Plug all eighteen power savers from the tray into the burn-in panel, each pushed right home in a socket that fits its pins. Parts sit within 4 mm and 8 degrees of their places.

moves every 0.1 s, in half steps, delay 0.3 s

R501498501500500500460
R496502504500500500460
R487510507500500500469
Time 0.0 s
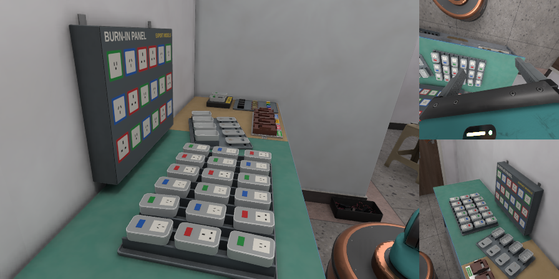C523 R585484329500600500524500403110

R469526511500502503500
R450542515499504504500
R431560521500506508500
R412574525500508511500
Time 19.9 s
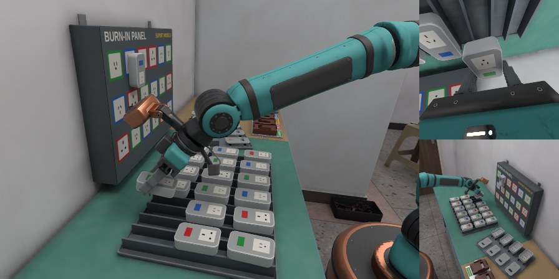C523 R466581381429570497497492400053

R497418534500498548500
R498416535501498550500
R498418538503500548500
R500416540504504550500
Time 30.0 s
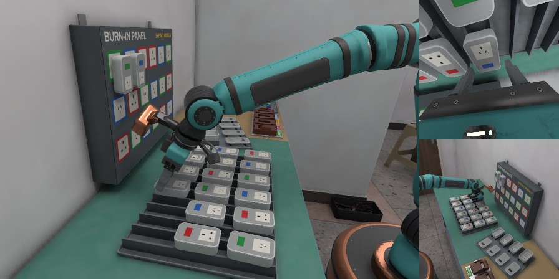C523 R474596399459591509480500402068

hold
hold
R503496500500500500479
hold
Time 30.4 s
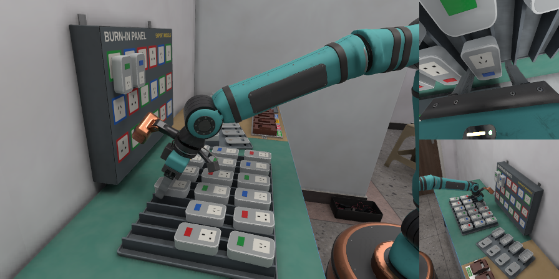C523 R474600399459591509480500402068

hold
hold
R500490500
R500478500
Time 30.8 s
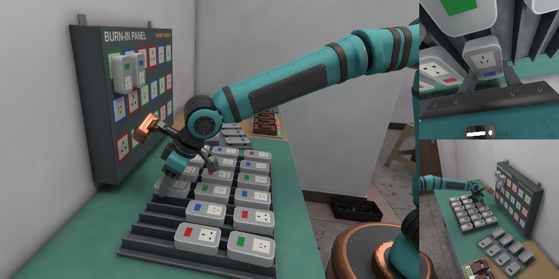C523 R474600399459591509480500402053

R500456500500498506500
R500432503500498514500
R500414517500498525500
R501406538500500537500
R502408562500500545500
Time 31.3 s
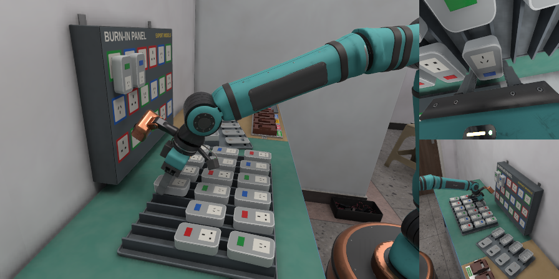C523 R473596399457590508480500402053

R504412578503502548500
R505416591504502550500
R507418595505504548500
R509420600505504548500
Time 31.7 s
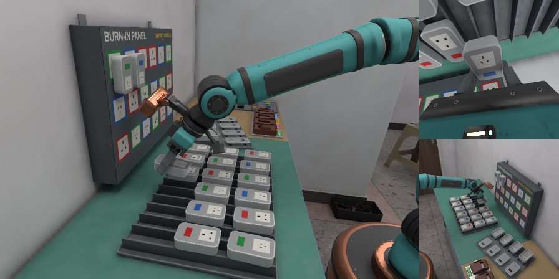C523 R473581406439579508481495402053

R511420602505504548500
R511424605507504547500
R511422608508506548500
R512424609510506547500
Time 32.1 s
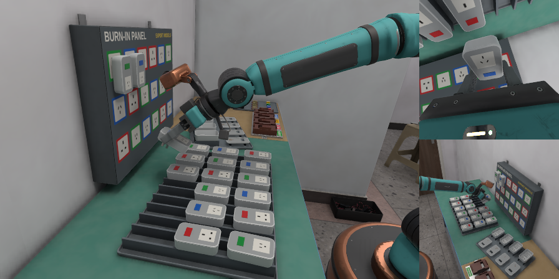C523 R473567423420559510481491402053

R515422612511506548500
R516422613512504547500
R515420615512504547500
R512422612514504545500
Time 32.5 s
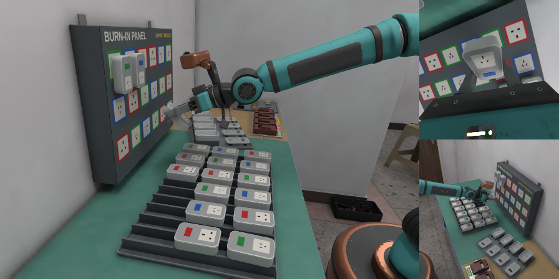C523 R475553443406530515481490402053

R511424610515506547500
R511424608517506545500
R508426608517504545500
R504426606517504545500
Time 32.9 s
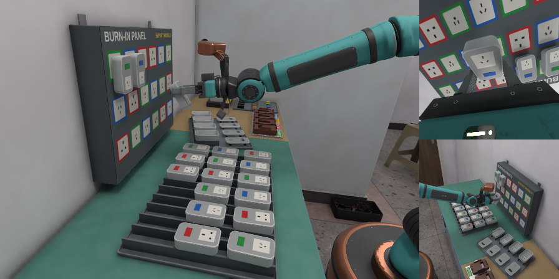C523 R476542460402506518482491402053

R498430603518502544500
R488436590518502541500
R478450575515500533500
R470466552510500524500
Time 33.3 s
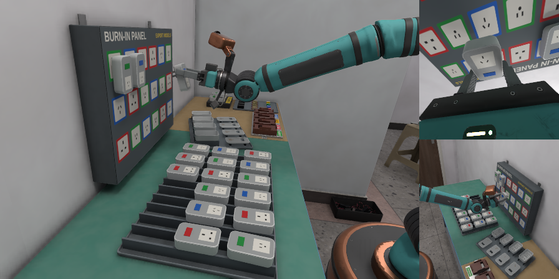C523 R477529479404478519481495402053

R469480531506500514500
R474488514
R480494506
R489494500
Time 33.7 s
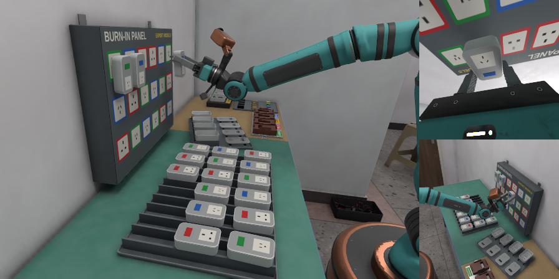C523 R472522491410460517482500402053

hold
hold
hold
R499496501
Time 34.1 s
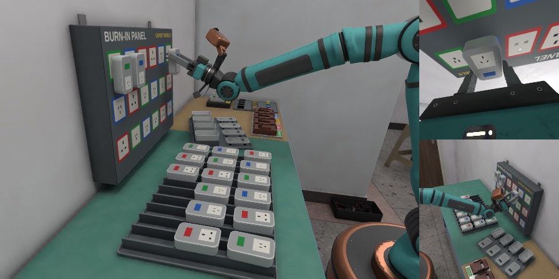C523 R469521493411458517482500402053

R493496504
R487496504
R482498504
R475498503
R467496504
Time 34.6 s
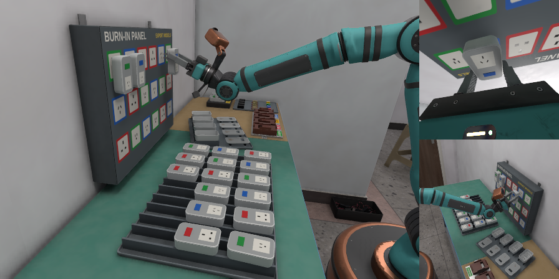C523 R467521493411458517482500402053

R463498503
R459498504
R460500503
R460500503
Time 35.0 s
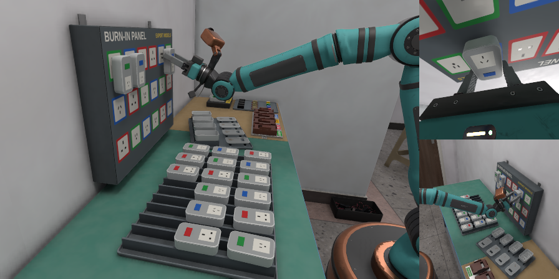C523 R464521494411458517481500402053

hold
hold
R486498500
R500498500
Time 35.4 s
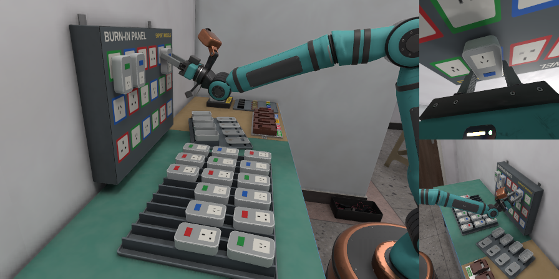C523 R462521494411457517481500402053

R503498500
R501498499501500499515
hold
hold
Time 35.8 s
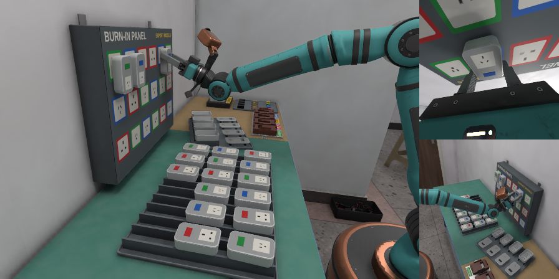C523 R462521494411457517481500402053

hold
R509494497
R518496496
R531498492499500499500
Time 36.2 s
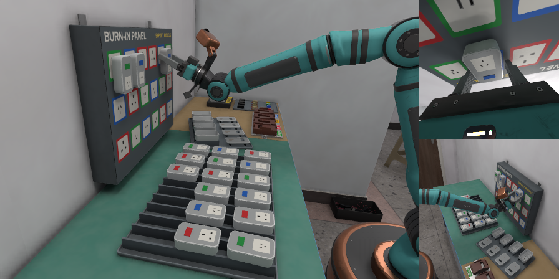C523 R461522494411458517481501402068

R555500485496502493500
R571506475494504486500
R575520459489506474500
R568536444486508463500
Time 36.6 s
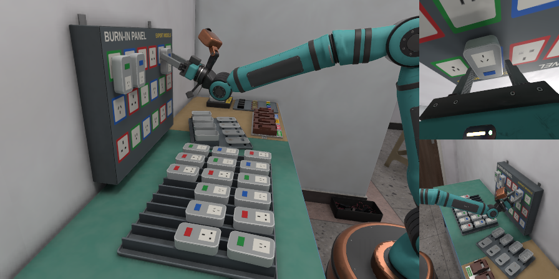C523 R464522494411458517481500402068

R551552430482506456500
R539560422483506455500
R526566418482504453500
R517568415485502453500
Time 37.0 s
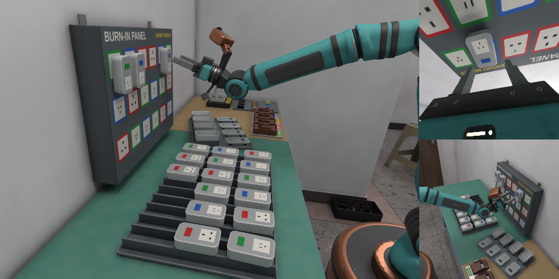C523 R476526487406474522478497403068

R512568412485500453500
R510568411485500453500
R508570411485498453500
R505570411486498452500
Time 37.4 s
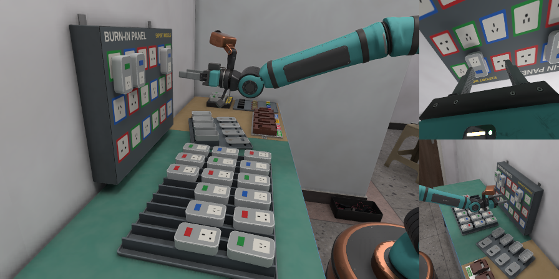C523 R481538474403502526474495403068

R503570412486496452500
R501568412486496452500
R501568412488496453500
R501568412489494452500
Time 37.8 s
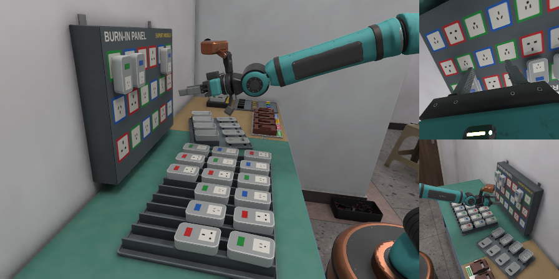C523 R482550459408531523474495404068

R500570415489494452500
R500568418489494452500
R499568419489494452500
R500566424490494453500
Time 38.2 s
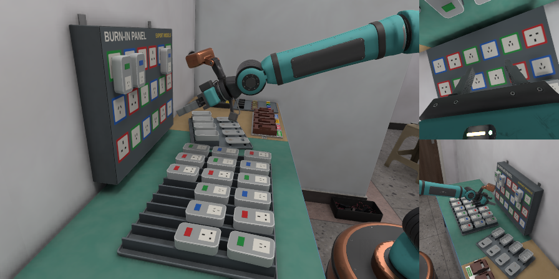C523 R482564442422560518475496403068

R499570425492494452500
R498566432493494453500
R495562441493496459500
R493554453493496465500
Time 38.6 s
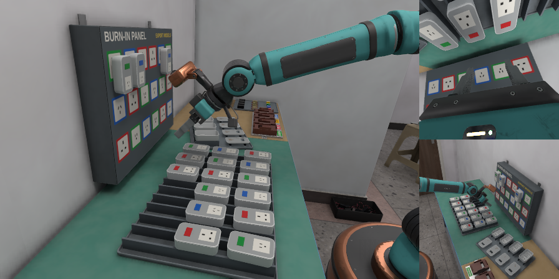C523 R482575431439578512477497403068

R492544466494498475500
R492534480497498483500
R493524490
R494514494
